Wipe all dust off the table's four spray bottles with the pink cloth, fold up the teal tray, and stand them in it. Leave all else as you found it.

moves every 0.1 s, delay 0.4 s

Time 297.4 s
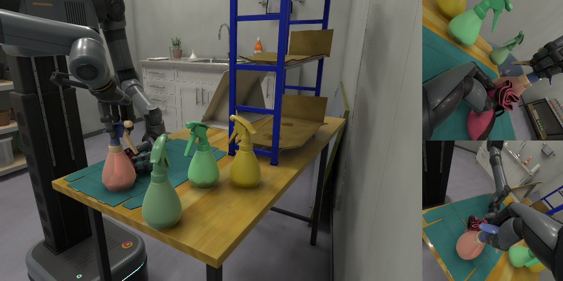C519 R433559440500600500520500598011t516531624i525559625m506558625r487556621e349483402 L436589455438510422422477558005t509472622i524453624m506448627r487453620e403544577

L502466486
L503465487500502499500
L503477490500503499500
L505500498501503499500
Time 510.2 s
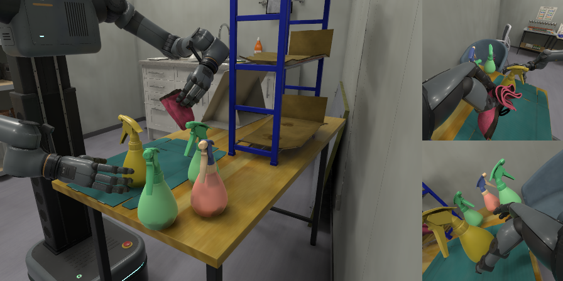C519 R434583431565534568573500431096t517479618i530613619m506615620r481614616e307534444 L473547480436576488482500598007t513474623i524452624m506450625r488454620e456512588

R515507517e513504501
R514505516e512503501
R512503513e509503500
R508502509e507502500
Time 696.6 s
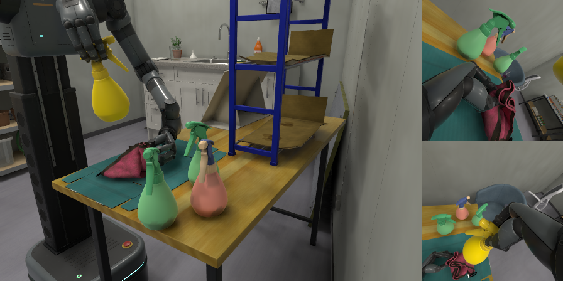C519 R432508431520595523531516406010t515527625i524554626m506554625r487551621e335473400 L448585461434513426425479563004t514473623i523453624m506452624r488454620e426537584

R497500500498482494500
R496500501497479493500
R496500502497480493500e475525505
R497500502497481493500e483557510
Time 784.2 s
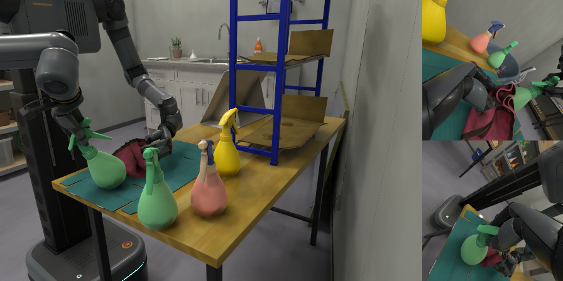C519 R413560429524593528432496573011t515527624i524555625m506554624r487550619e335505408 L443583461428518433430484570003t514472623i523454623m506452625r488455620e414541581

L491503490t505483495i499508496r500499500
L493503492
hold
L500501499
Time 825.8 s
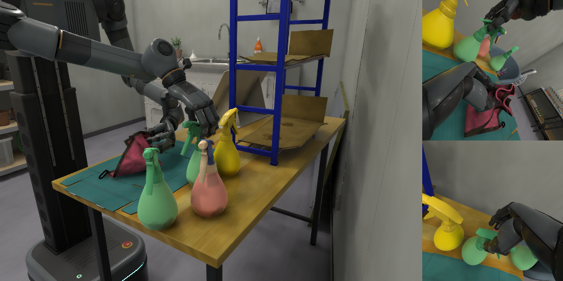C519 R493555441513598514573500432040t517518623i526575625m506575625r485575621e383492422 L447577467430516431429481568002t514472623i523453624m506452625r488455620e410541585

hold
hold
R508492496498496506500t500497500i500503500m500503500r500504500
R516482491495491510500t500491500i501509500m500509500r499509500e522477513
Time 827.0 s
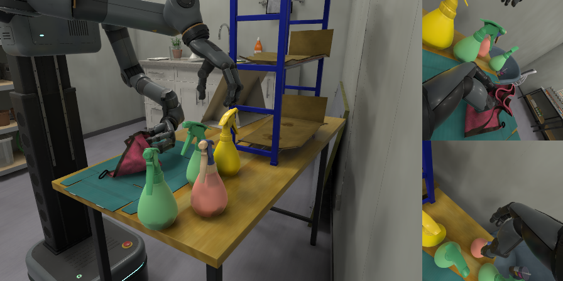C519 R502532423485599496592512462064t517506623i527586625m506587625r484587621e396475431 L447577467430516431429481568002t514472623i523453624m506452625r488455620e410541585

R490511488502496489500
R496503498501499495500
hold
hold
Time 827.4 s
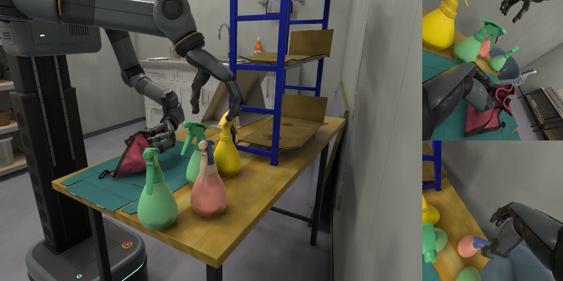C519 R499539411493600499598507482064t517506623i527587625m506587625r484587621e391479426 L447577467430516431429481568002t514472623i523453624m506452625r488455620e410541585

hold
hold
R499500498
hold
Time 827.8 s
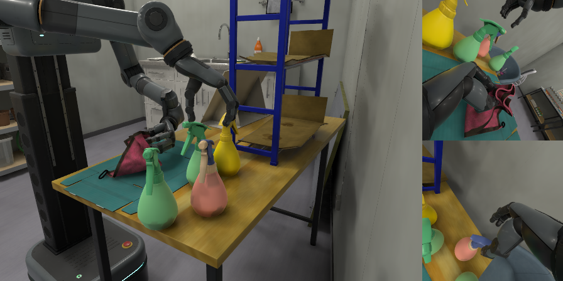C519 R498541410500600501599500484064t517506623i527587625m506587625r484587621e384482419 L447577467430516431429481568002t514472623i523453624m506452625r488455620e410541585

R500500500
hold
hold
R498510497500498500500t500504500i500498500m500497500r500498500e501502501
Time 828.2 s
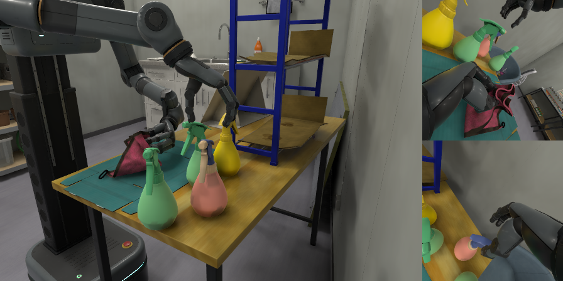C519 R497541409500600501599500484064t517506623i527587625m506587625r484587621e384482419 L447577467430516431429481568002t514472623i523453624m506452625r488455620e410541585

R498521495500496500500t500506500i500496500m500495500r500495500e503506504
R499529496500496500500t500506500m500495500
R499530497t500505500i500496500m500495500r500495500
R499527498t500504500i500496500m500495500r500495500
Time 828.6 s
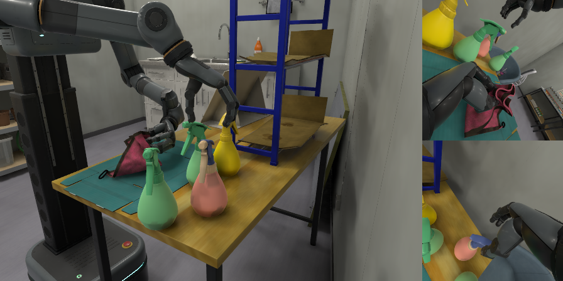C519 R497541409500600501599500485064t517506623i527587625m506587625r484587621e384482419 L447577467430516431429481568002t514472623i523453624m506452625r488455620e410541585

R499522500t500504500i500495500m500495500r500495500
R499517501t500504500i500495500m500495500r500495500
R500511500t500504500i500495500m500495500r500495500
R500506500t500504500i499495500m500495500r500495500
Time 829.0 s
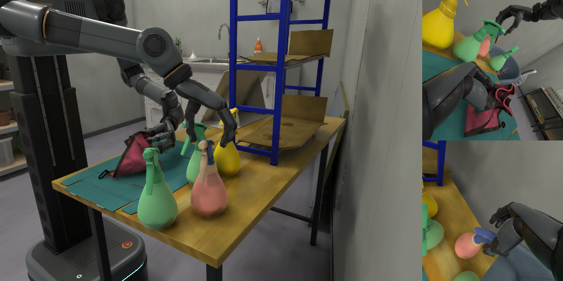C519 R497554407500600501599500489051t517514623i527581625m506580625r484581621e386488423 L447577467430516431429481568002t514472623i523453624m506452625r488455620e410541585

Rt500504500i499494500m500495500r500495500
Rt500504500i499494500m500495500r501494500
Rt500504500i499494500m500495500r501494500
R500500500t500504500i499494500m500495500r501494500
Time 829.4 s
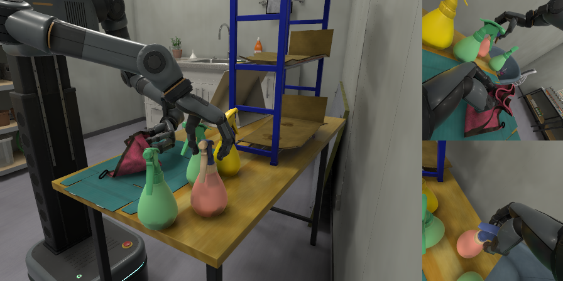C519 R497560407500600501599500489040t517518624i526575625m506574625r485575621e387491425 L447577467430516431429481568002t514472623i523453624m506452625r488455620e410541585

Rt500504500i499494500m500495500r501494500
Rt500504500i499494500m500495500r501494500
Rt500504500i499494500m500495500r501494500
Rt500505500i499493500m500495500r501494500
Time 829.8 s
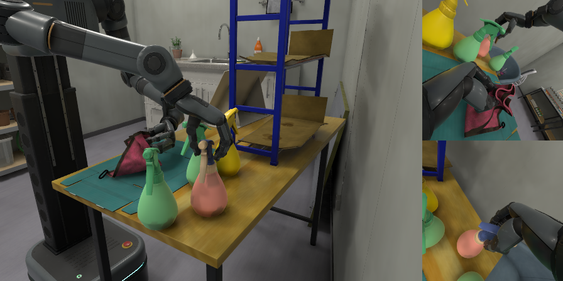C519 R497560407500600501599500489030t517522624i525568625m506569625r486568621e387491425 L447577467430516431429481568002t514472623i523453624m506452625r488455620e410541585

Rt500505500i499493500m500495500r501494500
Rt500501500i500498499m500495500r501494499
Rm500495500r501494499
Rm500495500
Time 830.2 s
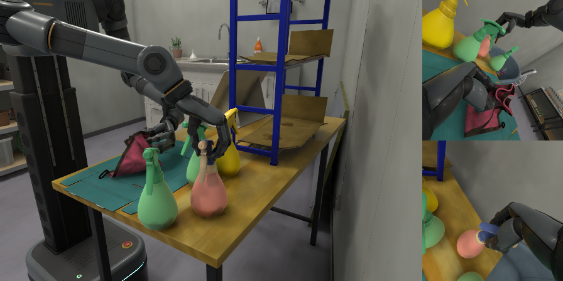C519 R497560407500600501599500489019t517527624i525561625m506562625r486561621e387491425 L447577467430516431429481568002t514472623i523453624m506452625r488455620e410541585

Rt500504499i500498499m500500499r500497500
Rt501517495i499491497m500497498r500499500
Rt503530489i499484494m500494496r500497499
Rt504537484i498479491m500490495r500495498
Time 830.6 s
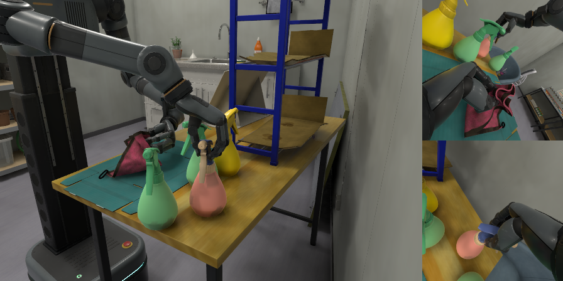C519 R497560407500600501599500489015t517526624i525559625m506557625r487554621e387491425 L447577467430516431429481568002t514472623i523453624m506452625r488455620e410541585

hold
R500500501t505535485r500494497
R501500501
Rm500490495
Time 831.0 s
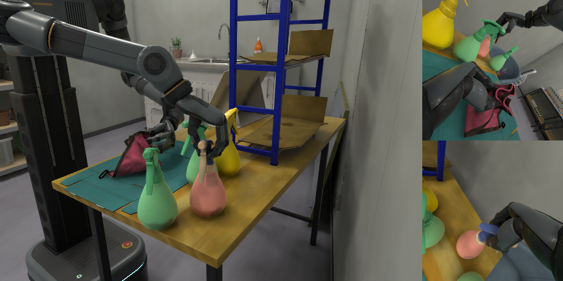C519 R497560407500600501599500489011t516529623i525558624m506557624r487553621e387491425 L447577467430516431429481568002t514472623i523453624m506452625r488455620e410541585

hold
hold
R500489500
R500476500
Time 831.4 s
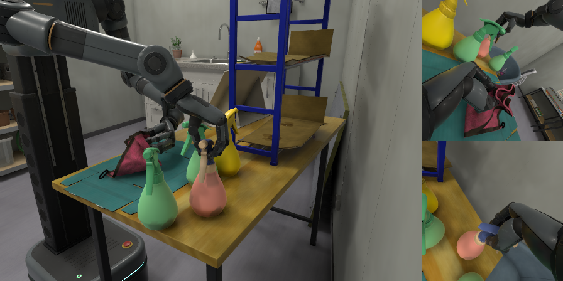C519 R497560408500600501599500489011t516530623i524558625m506556624r487553621e387491426 L447577467430516431429481568002t514472623i523453624m506452625r488455620e410541585

R500461499
R500452500e493475485
R499447499
R495448498501499500500
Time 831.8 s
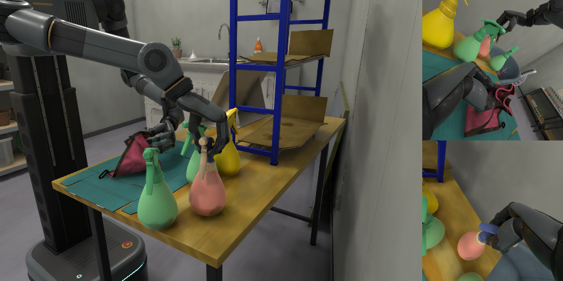C519 R497555408500600501599500489011t516530623i525558625m506556624r487552621e386489423 L447577467430516431429481568002t514472623i523453624m506452625r488455620e410541585

R489448496503498500500
R484448493504496499500
R480449491505495499500e480478484
R478450490505495499500e479480486
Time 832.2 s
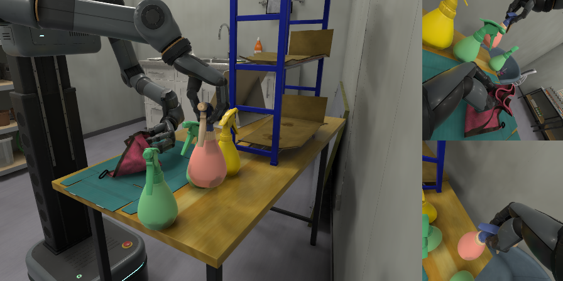C519 R496534407500600501599500489011t516530623i525558625m506556624r487552621e382479417 L447577467430516431429481568002t514472623i523453624m506452625r488455620e410541585

R478451491505495498500e480481488 Le500499499
R477453492505494499500
R476458497503491499500
R475464503501487499500
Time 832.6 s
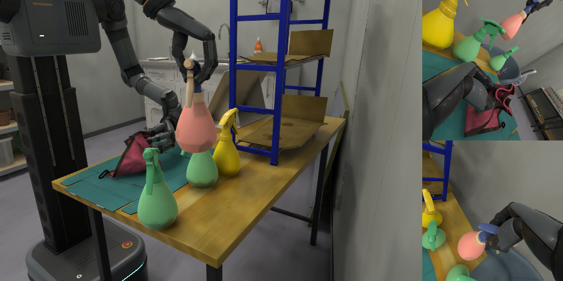C519 R488512404502600507600498495011t516530623i525558625m506556624r487552621e373470410 L447577467430516431429481568002t514472623i523453624m506452625r488455620e410540585

R474479515496481501500
R472491527491474501500
R470502537488469501500e483498494
R469508543486466502500e484498495
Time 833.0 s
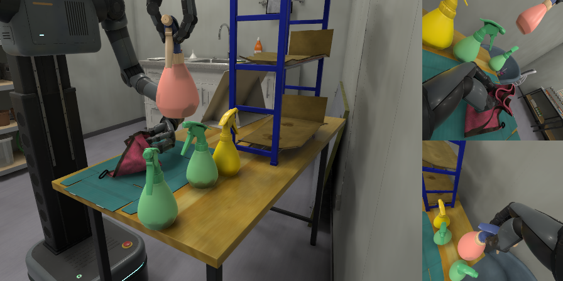C519 R478494403503599511600496508011t516530623i525558625m506556624r487552621e365464406 L447577467430516431429481568002t514472623i523453624m506452625r488455620e410540585

R468511545485464502500e488500497 Le499500501
R468512545485463502500e491500498 Lt505481495i499510496m500506497
R467514543487464502500e492502498 Lt505483495i499509496
R468515540490466502500e494504498 Lt505483496
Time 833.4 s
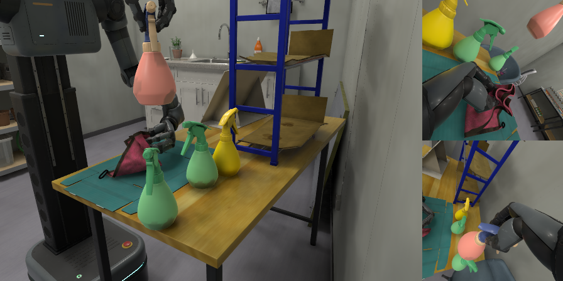C519 R465493416500600493587503549011t516530623i525558625m506556624r487552621e357463403 L447577467430516431429481568002t514472623i523453624m506452625r488455620e410540585

R469523532497469503500e494507498
R470531524504472505500
R472538516511475507500
R474541510516479509500
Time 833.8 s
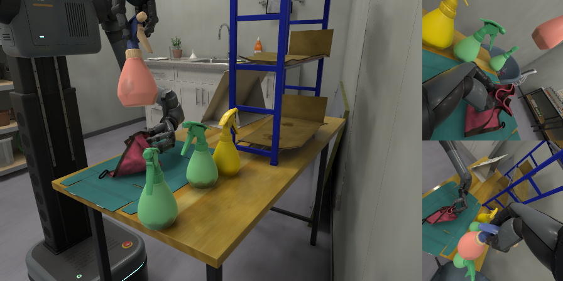C519 R451499434507596474551518584011t516530623i525558625m506556624r487552621e353463402 L447577467430516431429481568002t514472623i523454624m506452625r488455620e410541585

R479536507516484509500
R485526505512489506500
R492514503506494503500
hold
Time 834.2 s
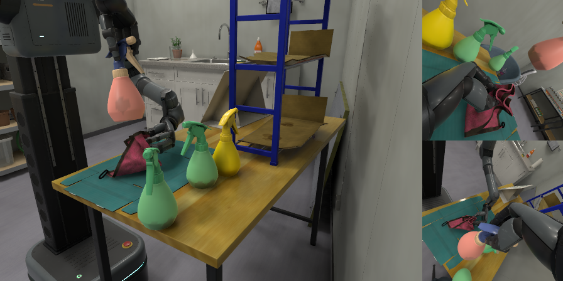C519 R439514442506599489515510598011t516530623i525558625m506556624r487552621e350471401 L447577467430516431429481568002t514471623i523453624m506452625r488455620e410541585

hold
R500500500500500501500
hold
hold
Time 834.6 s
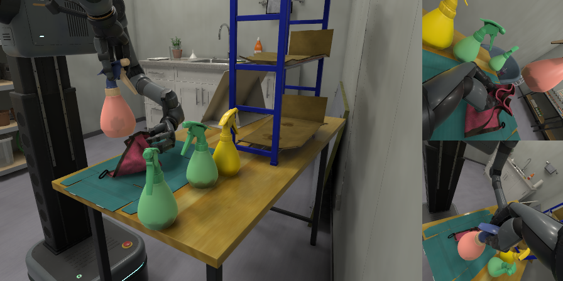C519 R434521443501600500504500600011t516530623i525558625m506556624r487552621e350476401 L447577467430516431429481568002t514471623i523453624m506452625r488455620e410541585

hold
R495502497503502497500 L499501500
R489505492506505494500 L498502499
R481514487509507492500 L497503498500499500500
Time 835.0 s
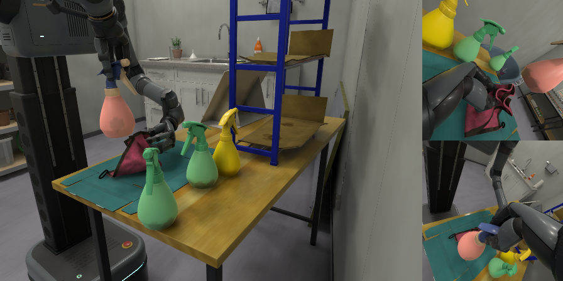C519 R434521443500600500504500600011t516530623i525558625m506556624r487552621e351476401 L447577467430516431429481568002t514471623i523453624m506452625r488455620e410541585

R476523483512509490500e452508499 L497503498
R474534481515510490500e450510502 L497503499
R475541482515510490500 L497502499
R475549483515510490500 L498503499
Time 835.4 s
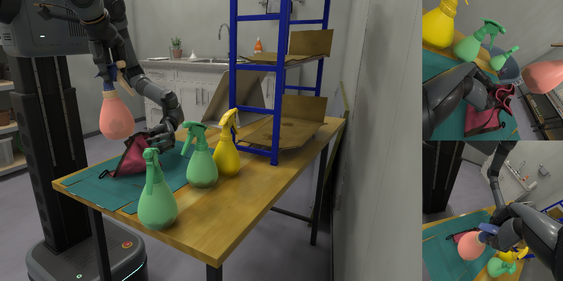C519 R432523441506600506509493599011t516530623i525558625m506556624r487552621e345477401 L446578467430516431429481568002t514471623i523453624m506452625r488455620e410541585

R476553483515509491500 L498502499
R480548486513507493500 L498503499
R485537490509505495500e491520508 L497503498
R491525494506502496500e496514506 L498502498
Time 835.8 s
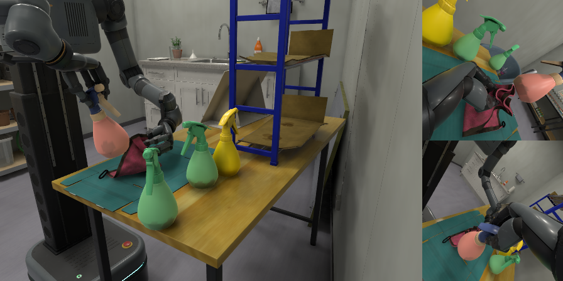C519 R421541433525593528521467592011t516530623i525558625m506556624r487552621e321485402 L445579466430516430428481567002t514471623i523453624m506452625r488455620e409542584

R494518496504501497500e500511504 L498502499
R497512498 L498503500
R499509499 L496504499
R501506500 L493508494
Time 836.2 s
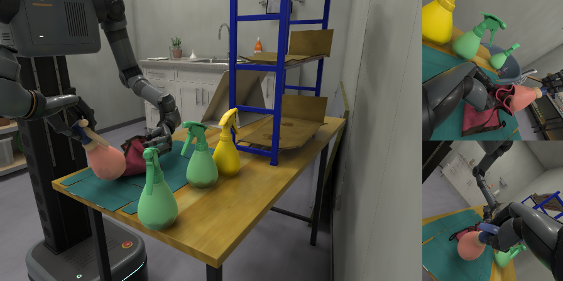C519 R414557429535585539524451584011t517530623i525558625m506556624r487552621e316494406 L444580465430516430428481567002t514471623i523453624m506452625r488455620e408542583

R501505501 L489511490
R500505501 L487509487t505481495i499510496
R500505501 L486506486t505478493i499512495m500507496
L486504486t506474491i499514493m500509495r500501500
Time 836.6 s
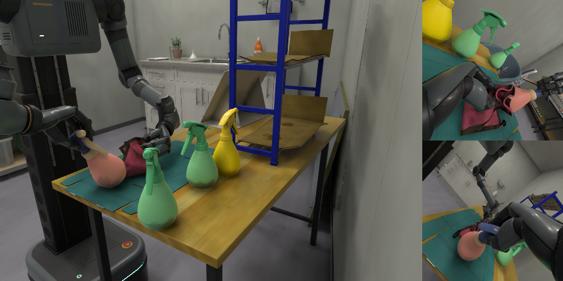C519 R414561428537584540524449583011t517530623i525558625m506556624r487552621e316496407 L443582465430516430428481567002t514471623i523453624m506452625r488455620e408542583

L488503488t505481495i499509496m500507497r500499500
L490502490t505483495i499508496m500506497
L493501492r500499500
Rm500491496r500496498 L496500495
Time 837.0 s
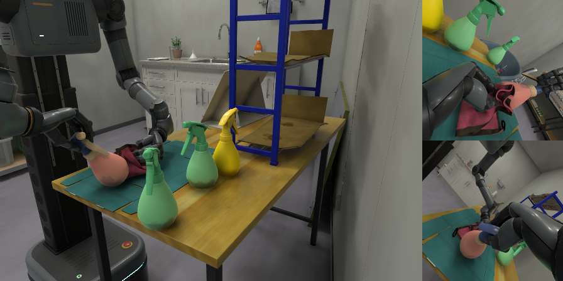C519 R414562428537584541524449583011t517529623i525558625m506556624r487551620e317497407 L436586458430516430428481567002t513471623i523454624m506452625r488455620e406543578

L497500497t505480494i499511495m500507497
Lt505476492i499513494m500508496
Lt506473490i499515493m500509495r500501500
Lt507468487i499518491m500510494r500502499
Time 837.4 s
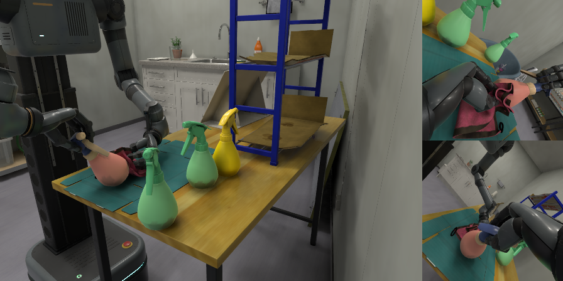C519 R414562428537584541524449583011t516529623i524558625m506556624r487551620e317497407 L434586455430516430428481567002t514471623i523453624m506452625r488455620e405544576

R500504501 Lt507465485i498519490m500511494
R501505501 Lr500502499
R501505501 Lr500501500
hold
hold
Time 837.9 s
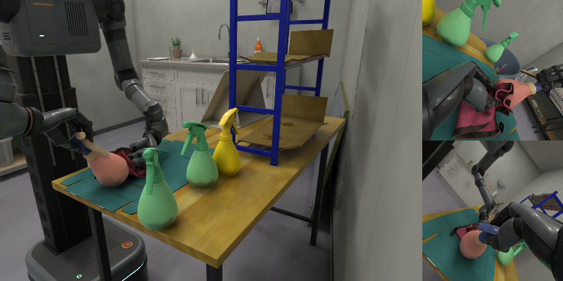C519 R414562428537584540524449583011t516529623i524558625m506556624r487551620e317497407 L434587455430517430428481567001t514471623i523454623m506452625r488456619e405544576

L499500498500500501500
L502500499500498502500
L506500498500499501500
L511500492500505497500
L515501486499510494500
Ri498478490m500492497r500498499 L516501481498512493500
R501505501 L513500479498513493500
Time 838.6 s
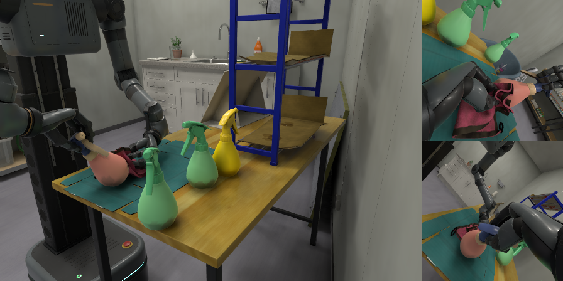C519 R414562428537584540524449583011t517529623i524558625m506556624r487551620e317497407 L434586455431516429427480566001t513471623i523454623m506452625r488457619e405544576

L510500478497513493500
L505499484497509495500
L498496499500499500500
L491496512503491505500
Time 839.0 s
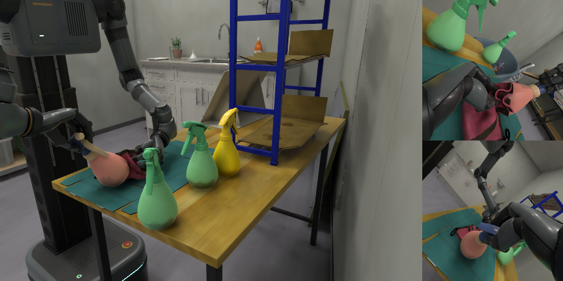C519 R414562428537584540524449583011t517529623i524558625m506555624r487551619e317497407 L440587450423521439436487576001t514471623i523454623m506453625r488457619e417543566

L486497517503488507500
L483500516502487508500
L481502513500487508500
L486503508500491506500
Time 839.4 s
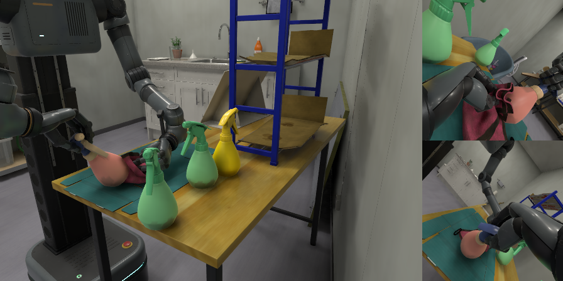C519 R414563428537584541524449583011t517529623i524558625m506556624r487551620e317497407 L442586448421523444441490580001t514471623i523454623m506452625r488457619e418543566

L499502498500501500500
L511501489499509495500
L515502483498513493500
L513502480498513493500
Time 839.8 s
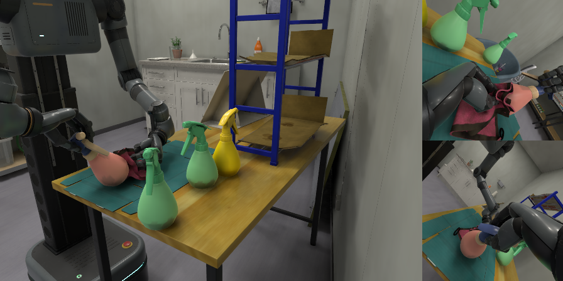C519 R414563428537584540524449583011t516529623i524557624m506556624r487552620e317497407 L437586454429517432429482569001t513471623i523454623m506452625r488457619e408544574

L510501478497512494500
L506499484497509496500
L498496499500499500500
L491496512503491504500
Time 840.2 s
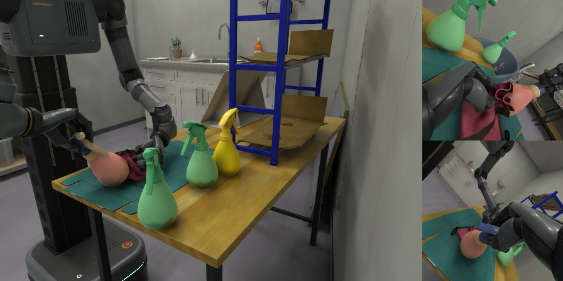C519 R414563428537584540524449583011t516529623i524558624m506556624r487552620e317497407 L440587450423521439436488576001t514471623i523454623m506452625r488457619e417543566

L486498517503488507500
L483500516502487508500
L481502514501487508500
L485503508500491506500
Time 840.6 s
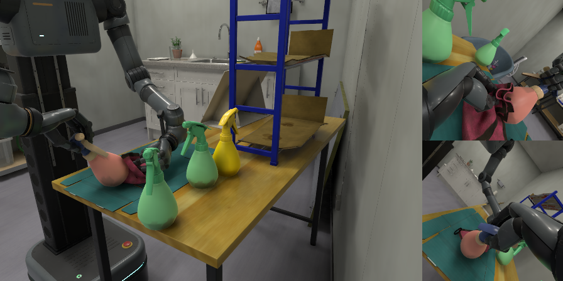C519 R414563428537584541524449583011t516529623i524558624m506556624r487551620e317497407 L441587448421523443440490580001t514471623i523454623m506452625r488457619e418543566

L499501498499501500500
L511499488499510495500
L514499482499513493500
L513500479498513493500
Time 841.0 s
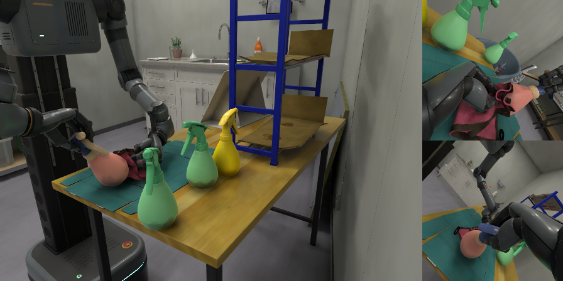C519 R414562428537584541524449583011t516529623i524557624m506556624r487552620e317497407 L436586454429518431429482568001t513471623i523454624m506452625r488457619e408544574

L510500478496512494500
L505499484497509496500
L499498498500500500500
L495498508502494503500
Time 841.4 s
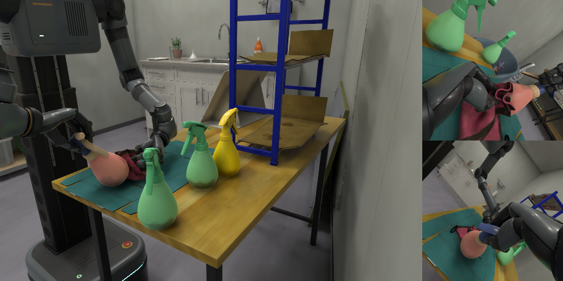C519 R414562428537584540524449583011t517529623i524558625m506556624r487551620e317497407 L439587451425521438435486574001t514471623i523454624m506452625r488457619e414543570

L495499507
L497499502500498501500
hold
hold
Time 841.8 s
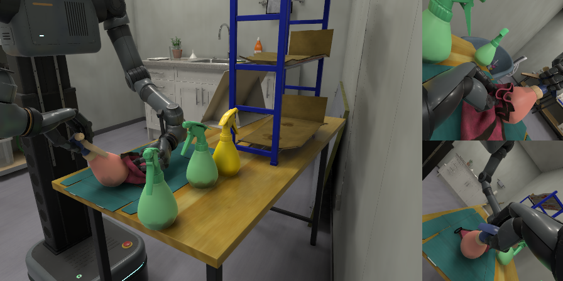C519 R414563428537584541524449583011t517529623i524558624m506556624r487551620e317497407 L442586447420523444441491580001t514471623i523454624m506452625r488457619e419542564

R501500501 L504498502
R500495501 L509495506
R503490503497500502500 L514492510t507468487i499517491m500510494
R507486506495500504500 L517489513t506475491i499513493m500508495r500499500
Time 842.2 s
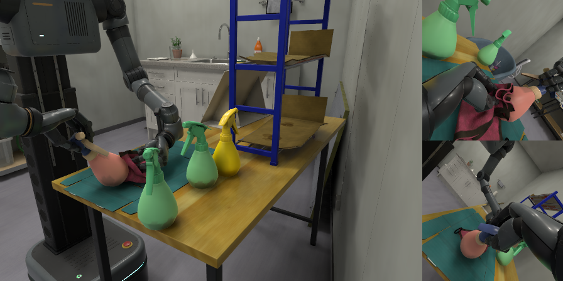C519 R414563428537584540524449583011t516529623i524558624m506556624r487552620e317497407 L441586448422522442439490578001t514471623i523454624m506452625r488457619e418543566

R512481512492499507500 L518486514t505482495i499509496m500506497r500498501
R516475516490502511500 L519486514t504484495i499509496m500506497
R521465516492515515500e504468491 L515489511
R523458512495528518500e501459492 L511492508
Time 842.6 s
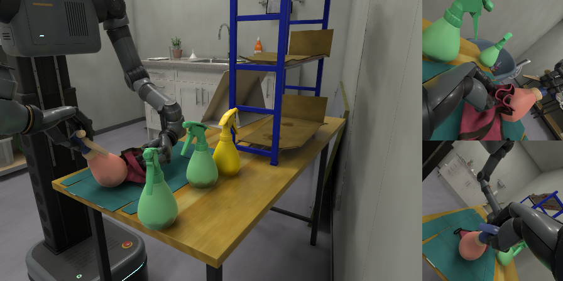C519 R414561429536585539524451584011t516529623i524558625m506556624r487552620e316496407 L444584451422522442439489578001t514471623i523454624m506452625r488457619e419542567

R521459509497531517500e502455493
R519464509497529514500e505461495
R518467508496528511500 L500500500
R518468508495528510500
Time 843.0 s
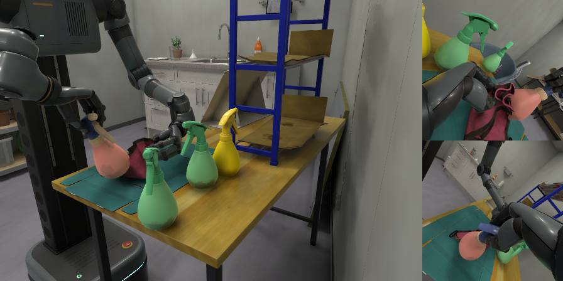C519 R421550434524594526539467586011t516529623i524558625m506556624r487552620e319486403 L452579456422522442439489578002t514471623i523453624m506452625r488455620e422541571

R518469509494527510500
R517473508494530508500
R516478504495535507500
R513486500497533504500
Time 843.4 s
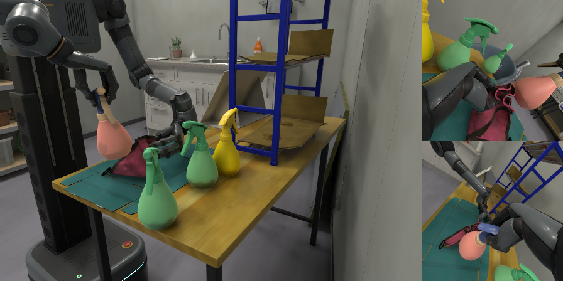C519 R428534437511599512577484561011t516529623i524558625m506556624r487552620e321470401 L453578457422522442439490578002t514472623i523453624m506452625r488455620e423541572

R508493498498526501500
R503499498499516500500
R501501499500507500500
R500501500
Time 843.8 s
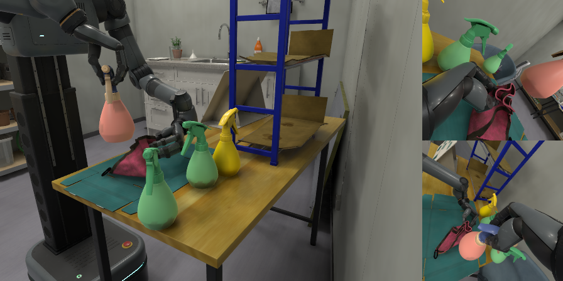C519 R436522440500600501599500515011t516529623i524558625m506556624r487552620e329468400 L453578457422522442439490578002t514472623i523453624m506452625r488455620e423541572

hold
hold
R499503500503491500500 L500498499501500499500
R499507500505481500500 L501495499502500497500
